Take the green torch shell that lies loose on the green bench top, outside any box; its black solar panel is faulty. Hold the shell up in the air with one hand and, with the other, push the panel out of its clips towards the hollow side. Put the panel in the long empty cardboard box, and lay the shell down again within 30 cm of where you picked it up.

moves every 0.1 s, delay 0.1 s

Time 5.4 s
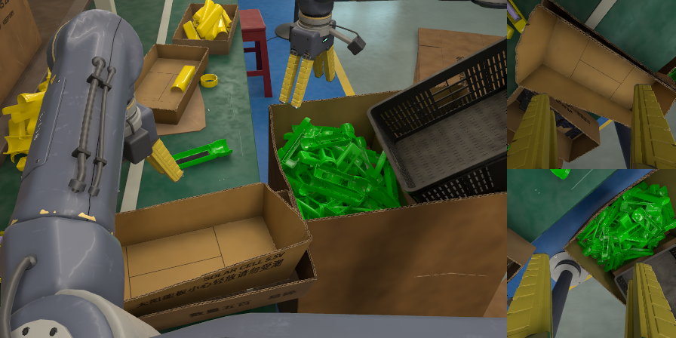C542 R529623452500600500561500579110e615565456 L455614361500600500561500579110e472569278

hold
R497502500501498501500
R491504500502496504497
R481509500504492508500
R471513501506488513495
R461519501508483517500
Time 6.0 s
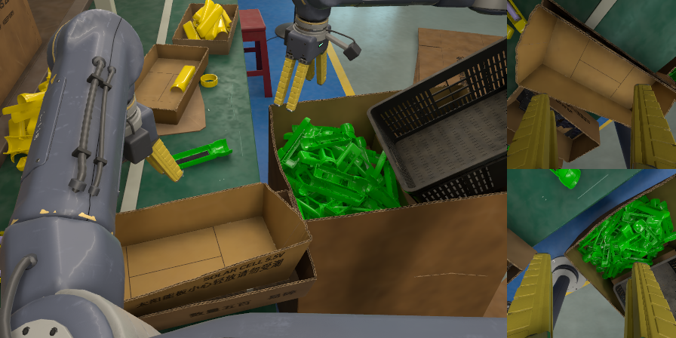C542 R523626452492600503554501584106e614567455 L455614361500600500561500579110e472569278

R454522502509479521500
R451523501510478522500
R450523502511478523500
R452524501511479522500
R457526501510482520500
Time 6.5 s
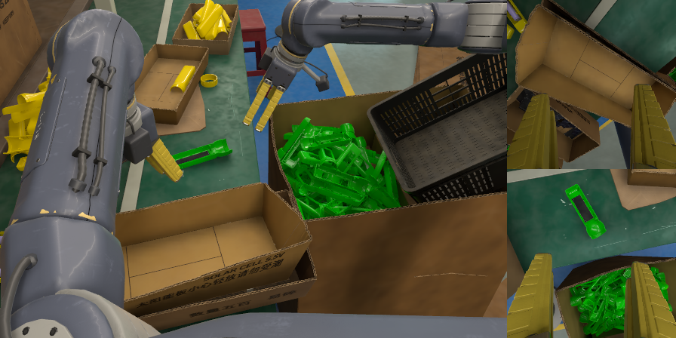C542 R499637453456589509519500598105e612585448 L455614361500600500561500579110e472569278

R463528501508486516500
R468531501506490513500
R474530502504492510500
R479528501503494507500
R484520502503496505500
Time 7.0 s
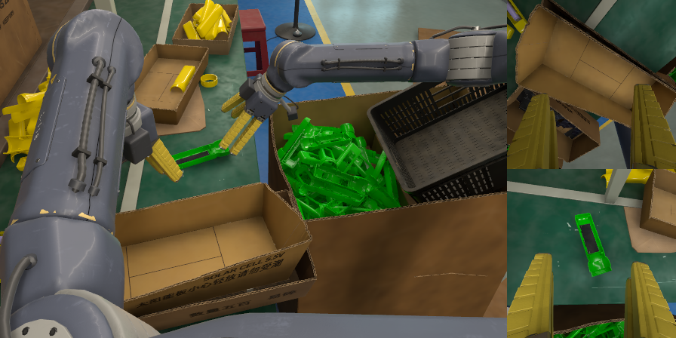C542 R482652453436576505498492600105e606597438 L455614361500600500561500579110e472569278

R489515500502498504500
R495508501
hold
hold
R500500500
hold
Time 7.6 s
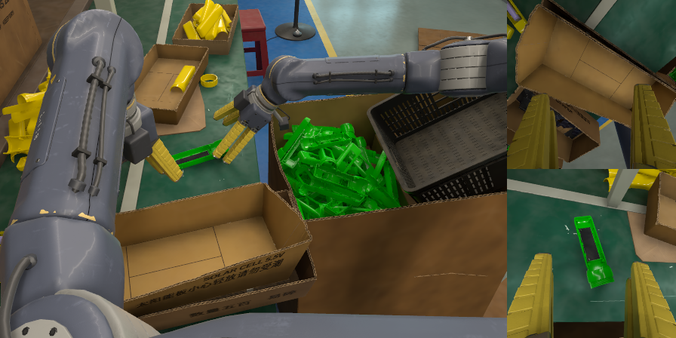C542 R478658453432574505496490599105e602600433 L455614361500600500561500579110e472569278

R498502500
R495504500
R491509501
R487514502
R484516502
R484516502
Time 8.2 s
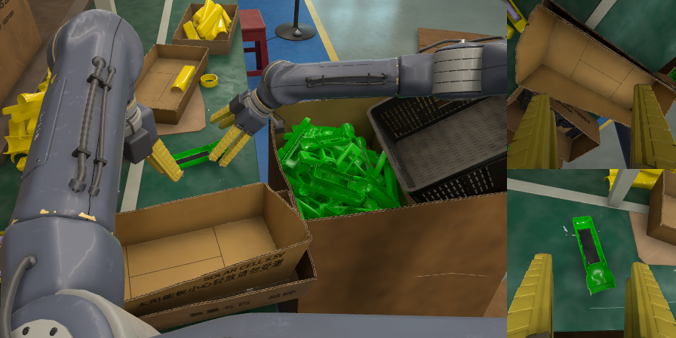C542 R475661454432574504495490599105e596600429 L455614361500600500561500579110e472569278

R487514502
R489512501
R492508501
R495506500
R498504501
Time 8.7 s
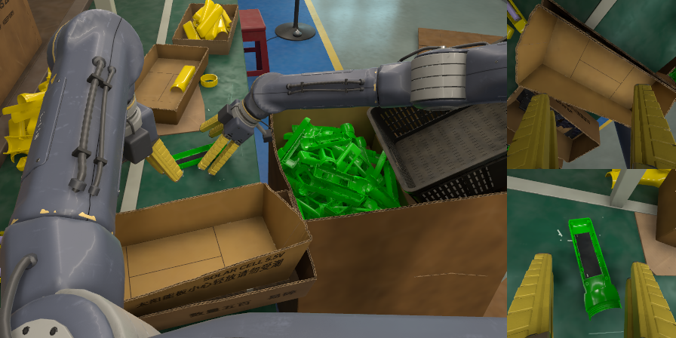C542 R468668454432573504495490599105e583597418 L455614361500600500561500579110e472569278

hold
hold
R500500500500500500460
R499500500500500500460
R499500500500500500460
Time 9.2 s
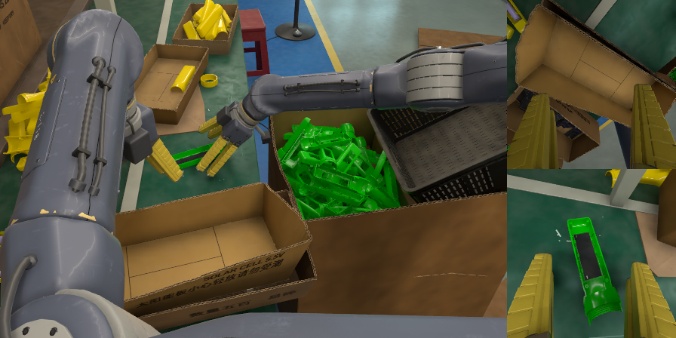C542 R468669454432573505496490599105e581596417 L455614361500600500561500579110e472569278

hold
R500500500500500500460
R500500500500500500460
R500500500500500500460
R500500499500500500460
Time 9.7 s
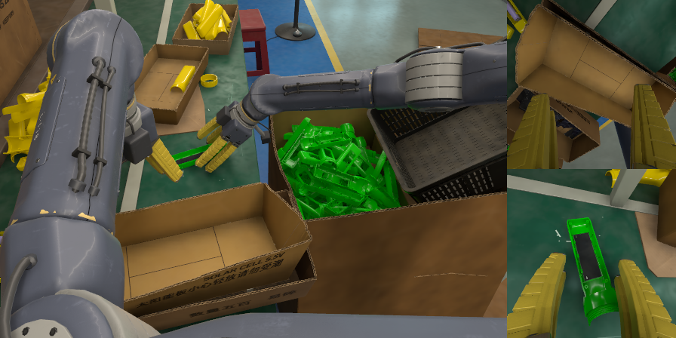C542 R468669455432573505496490599069e580596416 L455614361500600500561500579110e472569278

R500500499500500500460
R501500500500500500460
R501500501500500500460
R500501500500500500460
R500500500500500500460
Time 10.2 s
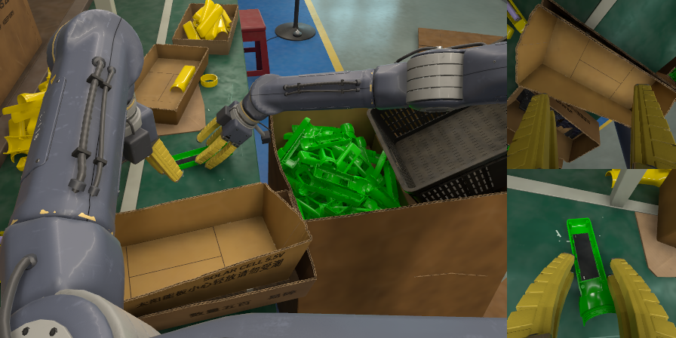C542 R468669454432573505496490599047e581596417 L455614361500600500561500579110e472569278

R500501500500500500490
R500501500500500500490
R500501500500500500490
R500501500500500500490
hold
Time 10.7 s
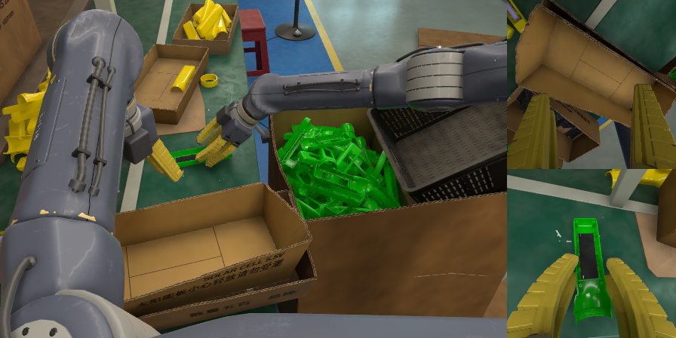C542 R468669454432573505495489599041e581596417 L455614361500600500561500579110e472569278

hold
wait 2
R501498498
R503495496500498500500
R507491493500495500500
R511488489500491500500
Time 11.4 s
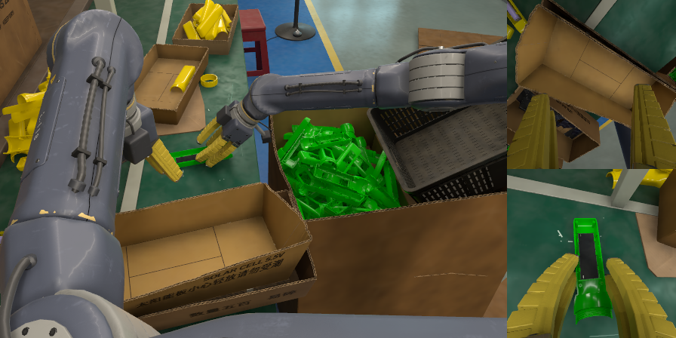C542 R468668454432574504495489599041e583597419 L455614361500600500561500579110e472569278

R515487485500485500500
R519488480499480500500
R522491477499475500500e521504515
R523494475499473500500e515502511
R522498475499471500500
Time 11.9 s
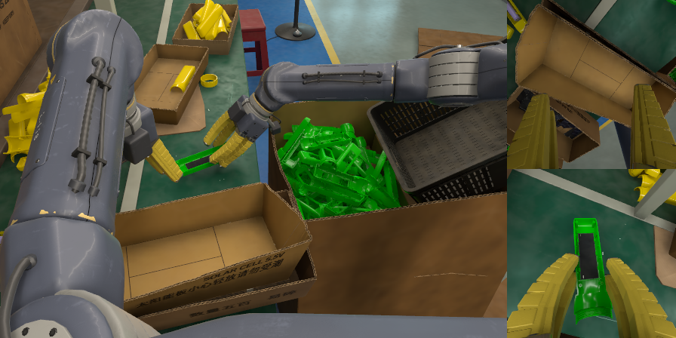C542 R476662445434574486467489594041e596601428 L455614361500600500561500579110e472569278

R522501476499471500500
R521505477499472500500
R519508479499474500500
R515510482499478500500
R512509487499482500500
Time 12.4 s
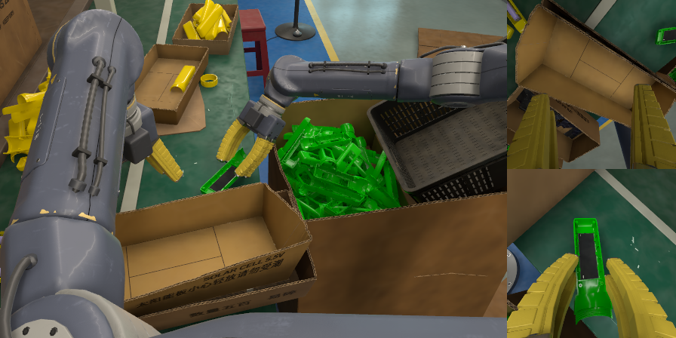C542 R488664433448574456427489568041e596602428 L455614361500600500561500579110e472569278

R508509491500489500500
R504508496500495500500
R501506499
R500503500500499500500
R500502500
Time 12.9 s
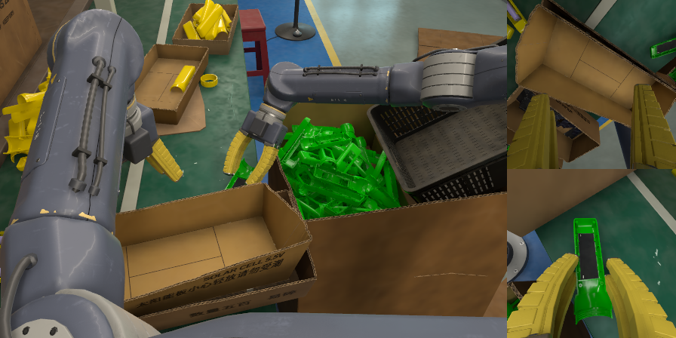C542 R491668429457573447416489554041e591601424 L455614361500600500561500579110e472569278

hold
hold
R500500500500500500539
hold
hold
hold
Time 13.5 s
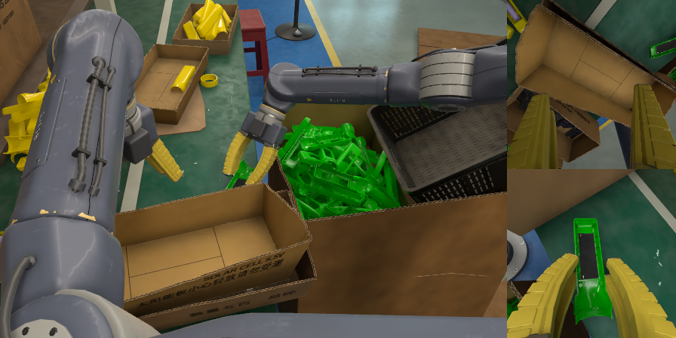C542 R491669429457573447416489553044e590600424 L455614361500600500561500579110e472569278

hold
hold
hold
R500497500502500498500
R499493499504499497495
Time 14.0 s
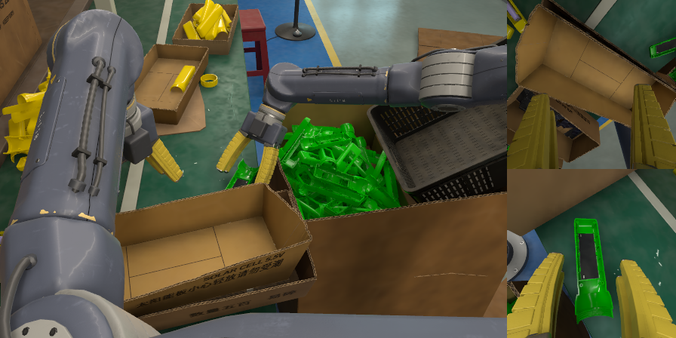C542 R491669429457573447416489553080e591601424 L455614361500600500561500579110e472569278

R498488497508498495500
R498487493512498492490
R496488488516498488500
R494491484519497486489
R492492482521496485500e472475490
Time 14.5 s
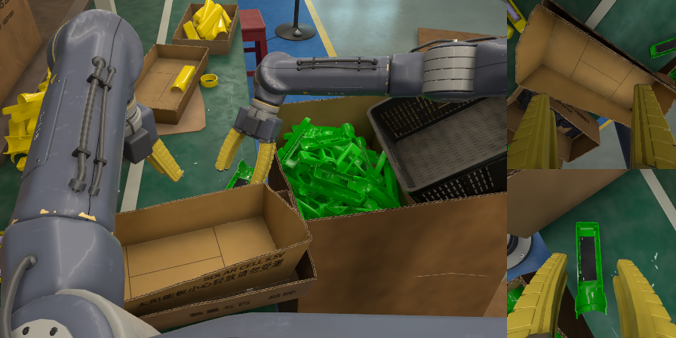C542 R491664427468586460413491549071e591597426 L455614361500600500561500579110e472569278

R492494481522495484497
R493495482522496484500
R493495483521497485500
R495495488516497489500
R496496492510498492500
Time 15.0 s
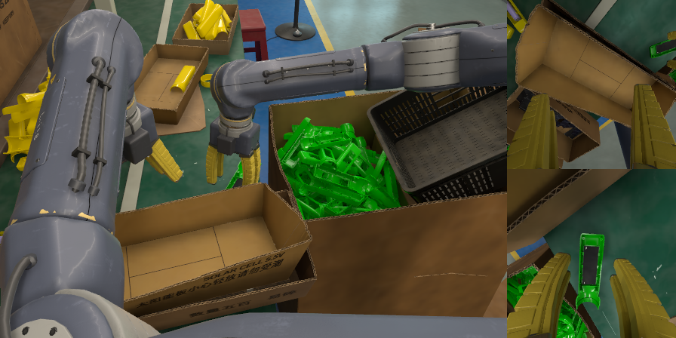C542 R487661417495600495409497541063e575586416 L455614361500600500561500579110e472569278

R499499497505499496500
hold
hold
hold
R500504499
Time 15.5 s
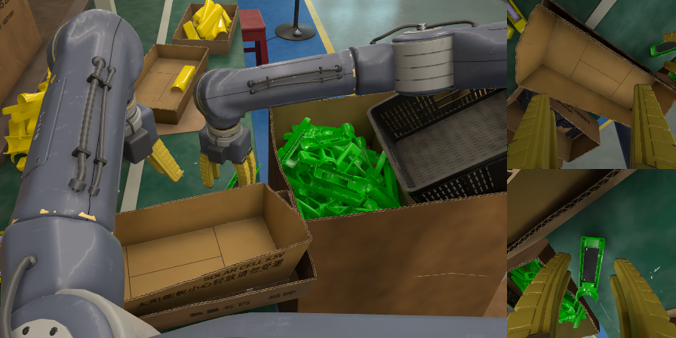C542 R486659415502600505408500539063e569584410 L455614361500600500561500579110e472569278

R500508499
R500513499
R500517500500499500500
R500519500
R500517500
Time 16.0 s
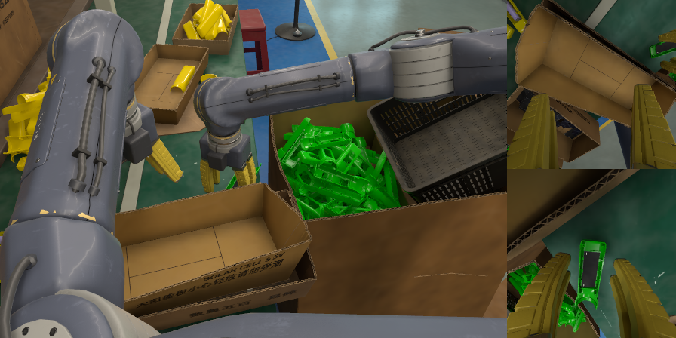C542 R486664415502600505408500538063e569586408 L455614361500600500561500579110e472569278

R500514500
R500511501
R500508500
R500505500
hold
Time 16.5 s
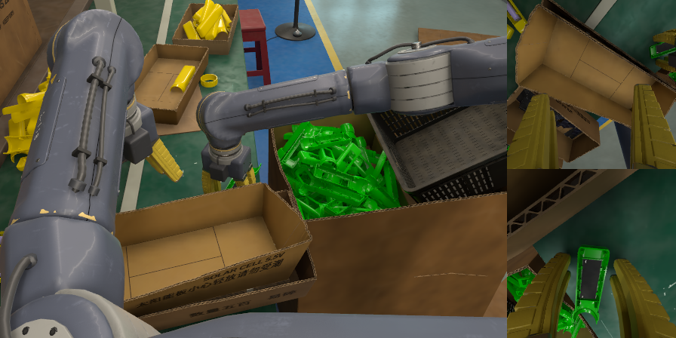C542 R486671415502600505408500538063e567588403 L455614361500600500561500579110e472569278

R500501500
R500500500500500500460
R500500500500500500460
R500500500500500500460
hold
hold
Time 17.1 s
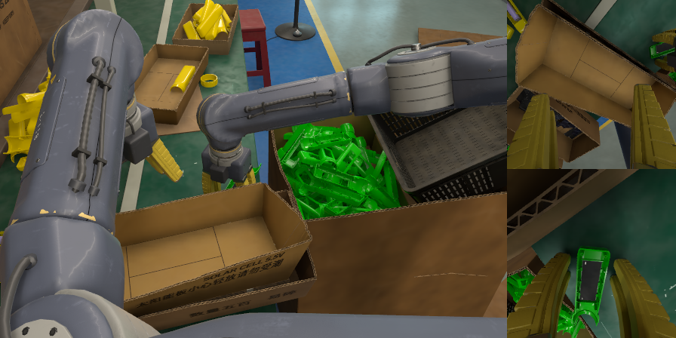C542 R486672415502600505407500538061e567588402 L455614361500600500561500579110e472569278

R500500500500500500460
R500500500500500500460
R500500500500500500490
R500501500500500500490
R500501500500500500490
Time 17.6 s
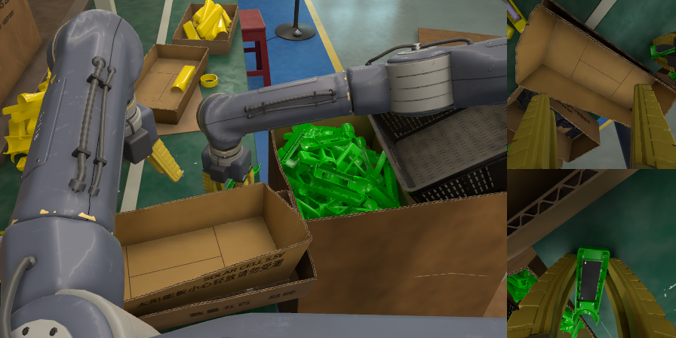C542 R486672415502600505407500538041e567588402 L455614361500600500561500579110e472569278

R500501500500500500490
hold
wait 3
R500495500 L499499499502502500489
R500488499 L498498498505504501477
R499477499 L497496495510506502500
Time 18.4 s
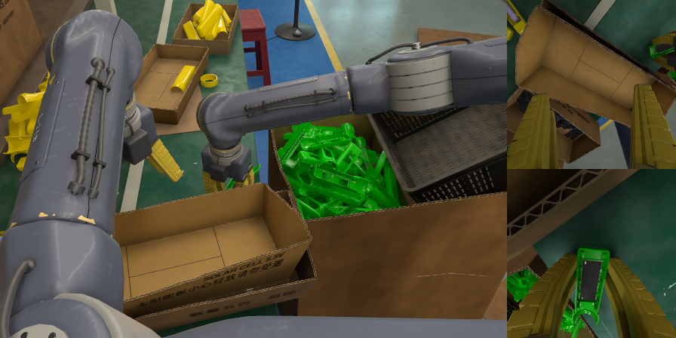C542 R486670415502600505407500538040e567588403 L455614361500600502562498578110e472569277

R498467497499501499500 L497494494515509503466
R496457495498504499500e499479515 L495492492519512503500
R494451490496508499500e495474511 L495491491521513503466
R491448487494512498500 L494490491522514504500
R489448483491515497500 L495490491522514504480
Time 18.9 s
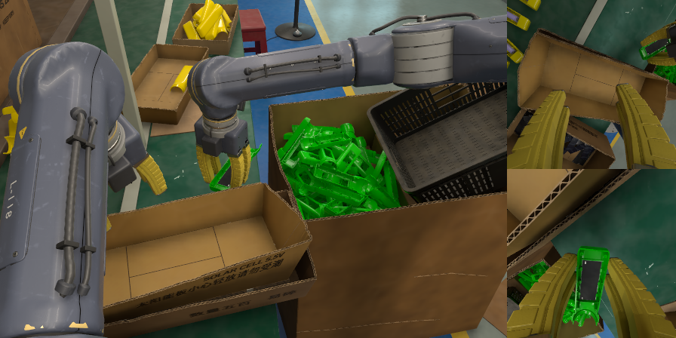C542 R484650412502600501411501545040e568580411 L452610357498595532576481562066e474579261

R487449480490518497500 L495490490522514504500
R486449480490519497500 L495491490522514504482
R485449479490519497500 L494491490522514504500e518526470
R485449479490520497500 L495492491523514504482
R486450480490520497500 L495493490523514504500
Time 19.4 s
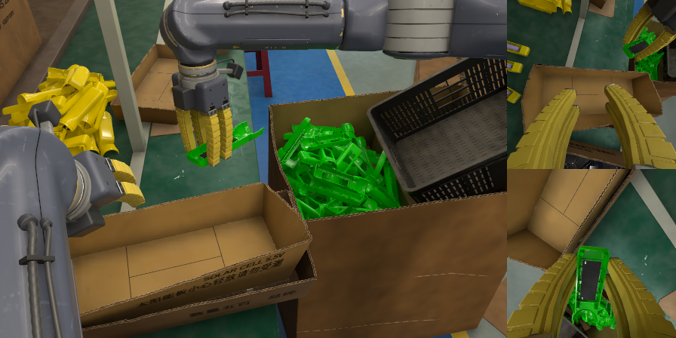C542 R477624402504598483430515570040e561566407 L450605352504575566590469530039e481591242

R486450480490520497500 L495493490522515504483
R485455479489520497500 L495494490522515504500
R484460477488522497500 L495494491522514504485
R483469477487525497500 L495494490523514504500
R482476477487527497500 L496494490523514504487
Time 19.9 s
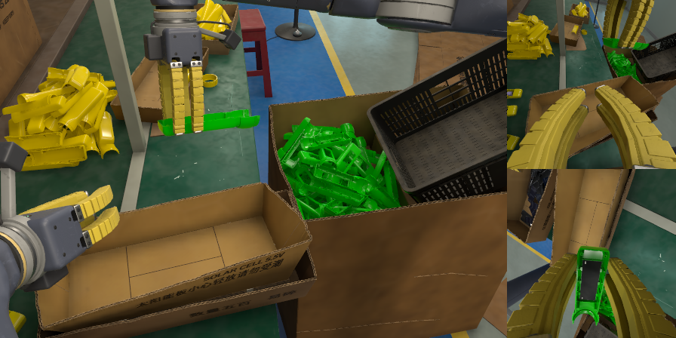C542 R469600391498593463463534587040e555551398 L447601347519545587596472493009e490603235

R482482476486528497500 L496495491522514504500
R482484475485529497500 L497495493521514504500
R481485476484530497500e509509519 L501495499518512503500
R481486476484529497500 L505496506516511503500
R484487478486526497500 L510497515512509502500
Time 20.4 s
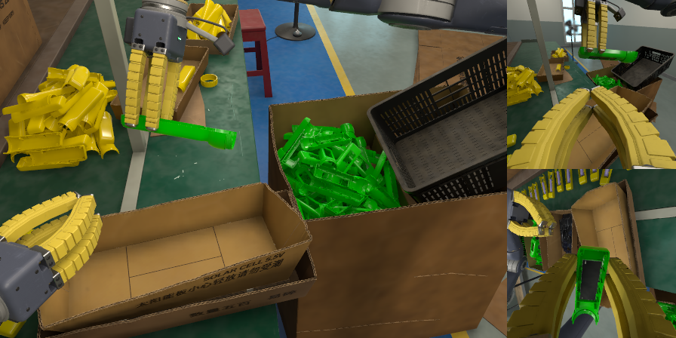C542 R459591378480582446512557582040e556551401 L446598343539513591592487463000e493611243

R486489482488523498500 L514499523509507502500
R490492487491517499500 L517500527507505501500
R494495492494511500500 L518500528507504501500
R497499496497505500500 L516500525506504501500
L514499522505503501500
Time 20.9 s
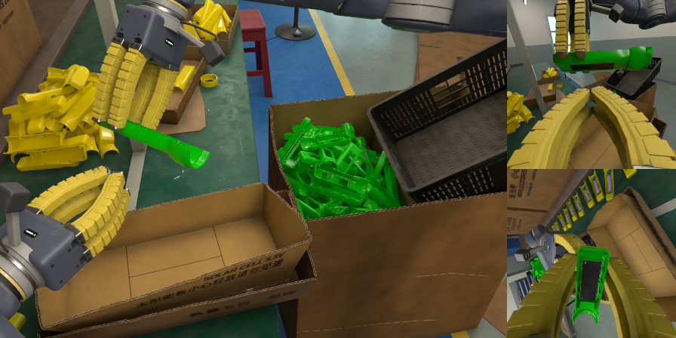C542 R454586370465573442537568563040e560555407 L454598356548500587587497452000e495616256

L509499515504502501500
L506500510
L502500504501501500500
hold
hold
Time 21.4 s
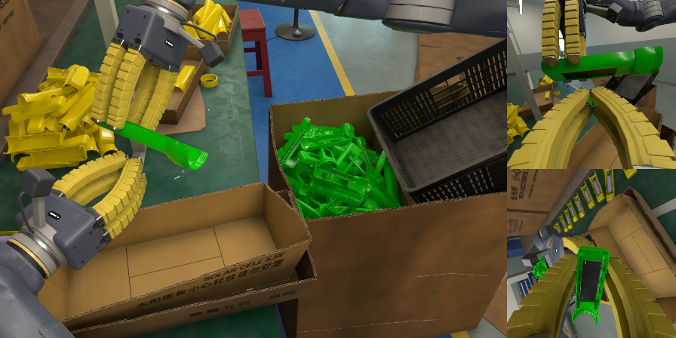C542 R454586370464573442537568563040e560555408 L457597362551496586586500449000e496618263

hold
L501498502
L502496504
L504494505501500501500e502502506
L504493506
L503494505500500501500
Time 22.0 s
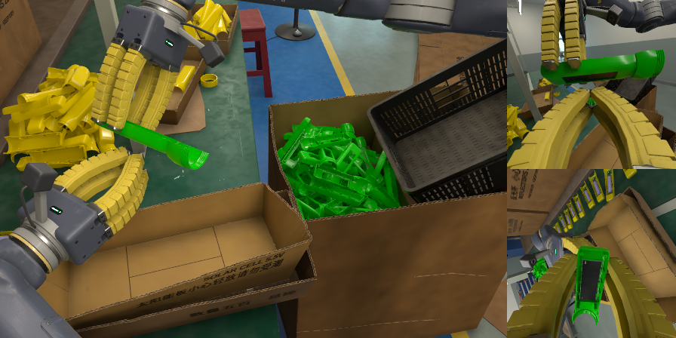C542 R454586370465573442537568563040e560555408 L458596363551496586586501449000e496618264

L502495504
L502496503
L502496503
L501497503
L501497503
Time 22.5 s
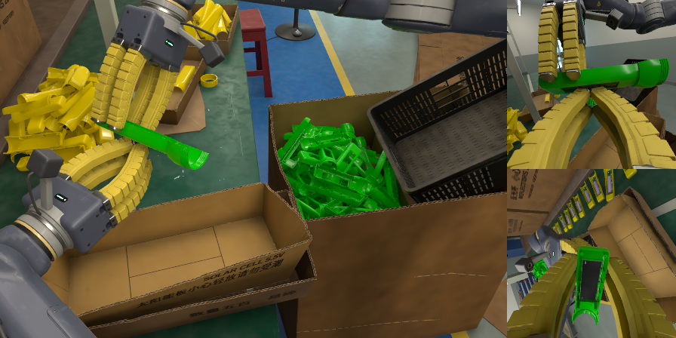C542 R454586370465573442537568563040e560555408 L459593365552497586586502448000e496618265

L502496503
L502496503
L502496503
hold
hold
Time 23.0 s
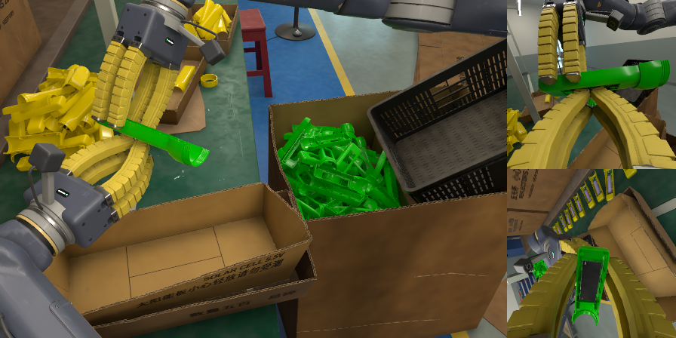C542 R454586371465573442537568563040e560555408 L460592366551497586586501449000e496618266

L501499501
hold
hold
L500501499
L499502498
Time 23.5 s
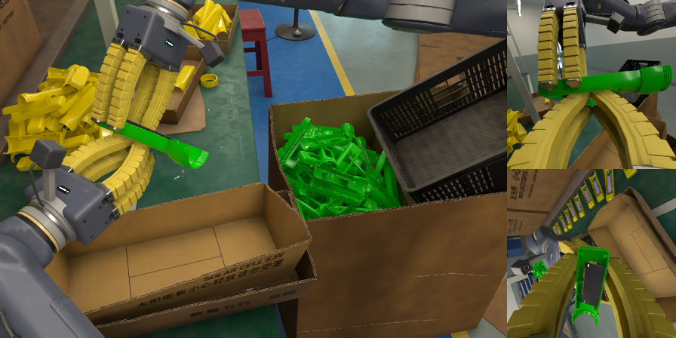C542 R454586370465573442537568563040e560555408 L460592366551497586586502449000e496618266

L498505497
L496506495
L494507490
L491506485500500500508
L486503478
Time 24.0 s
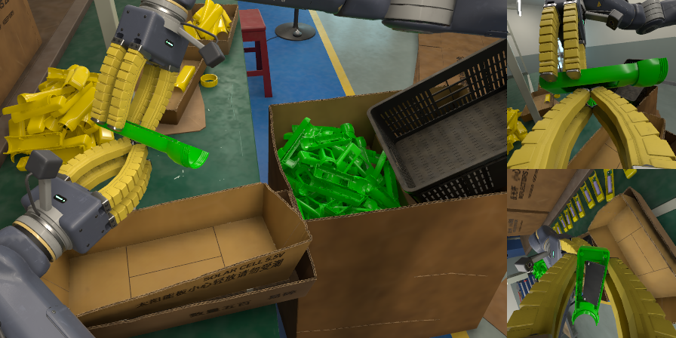C542 R454586370464573442537568563040e560555408 L459594364552497586586502448000e496618265

R499502500501501500500 L482500471499500501524
R497509501502505500500 L478499464496500503500
R495519502505509500500 L476499461492500505535
R492531504508514499500 L476500461488500507500
R490540504511518499500 L477501461484500510527
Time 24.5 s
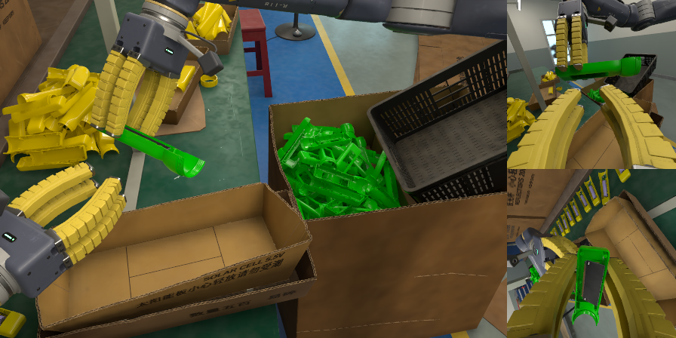C542 R452590371461575447542566563040e561557409 L449595348551503586586502449033e491611254

R488547505513522499500e501507500 L477502462480500512500
R488550505514523500500 L477502463479500513500
R488548504515520502500 L479503467481500512500
R490546501515514504500 L482503471483500510500
R492539498516505508500 L487502479487500507500
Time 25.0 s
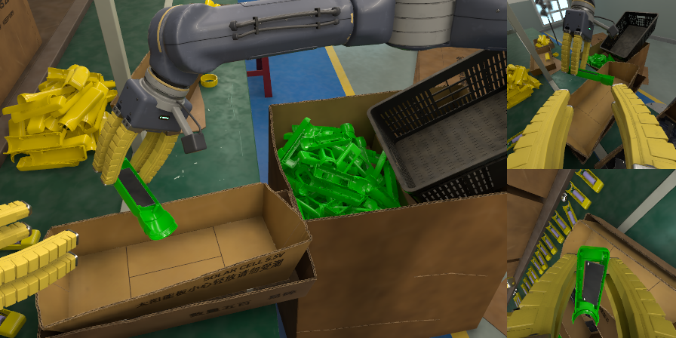C542 R447614373448584482564552557040e560562406 L437596329547540579586502448060e483593241

R495532493516496511500 L492500487492500505500
R497525490516488513500 L497500494
R498519489516482514500 L499500498
R500513489516482514500e509513509
R501507490515484514500e508510509
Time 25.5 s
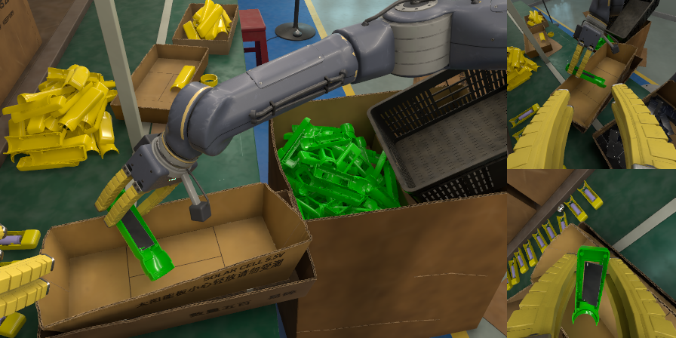C542 R444630370433574498547544576040e561571404 L433596322543553573585502448060e480587238

R501502491515486512500
R501498494514488511500
R501496494512490510500
R502497496510492508500
R501498497507494506500
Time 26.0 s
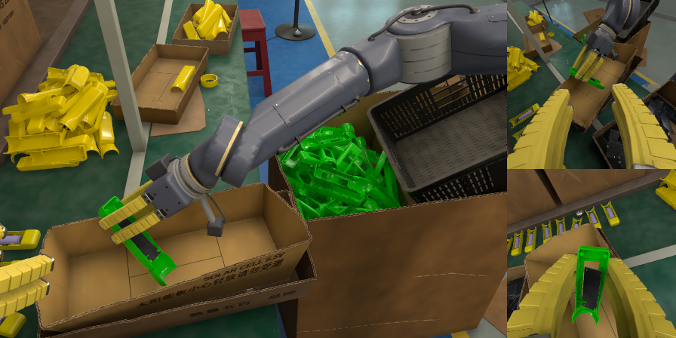C542 R444631365419559497518529594040e565575408 L433596322543553573585502448060e480587238

R500499498505496504500
R500499498502498502500
hold
hold
hold
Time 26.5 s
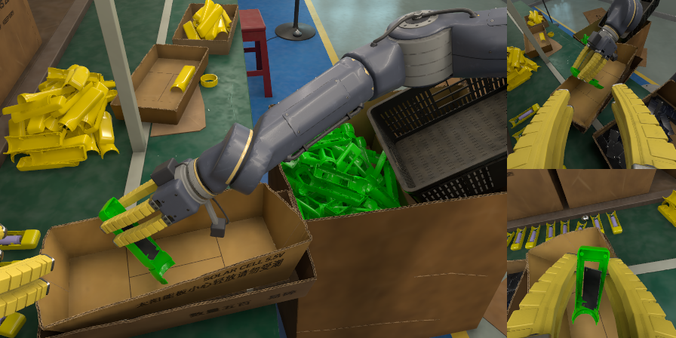C542 R445630364416554496510523597040e566577409 L433596322543553573585502448060e480587238

R498499500501499502500
R495498500501499506500
R490496499501498511500
R486494497502497515500
R484493496503497517500
R484492496503497519500e508537482
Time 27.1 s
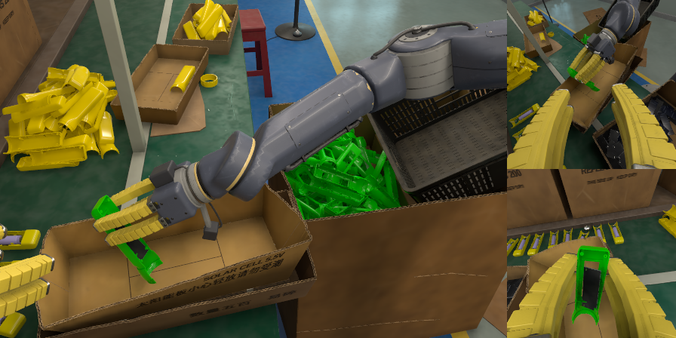C542 R441628364410542495504521598040e568584408 L433596322543553573585502448060e480587238

R485492496503497519500
R488492497503497518500
R492492496504497517500
R495492495506498516500
R497493496506499513500
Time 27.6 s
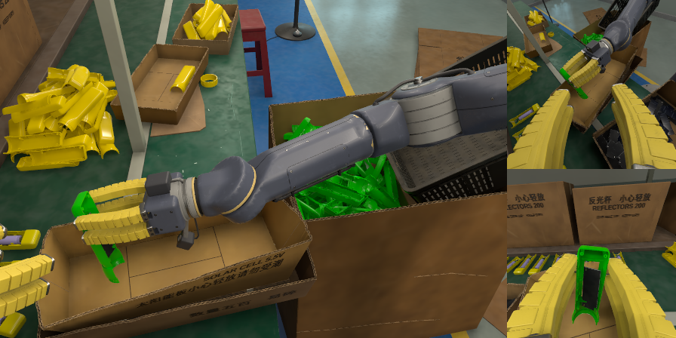C542 R434624361401514490493515599040e572602396 L433596322543553573585502448060e480587238

R499494497504500509500
R499492497503500508500
R499494497504500507500
R500498498505501506500e504514476
R502497499506501506500
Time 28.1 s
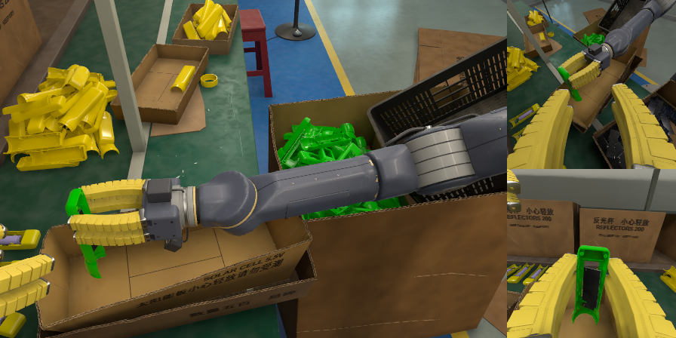C542 R432620359401498489489505599040e576615381 L433596322543553573585502448060e480587238

R502493497506500507500
R501491496506500507500
R501491496508501507500
R501490496509501508500
R501492497508501507500
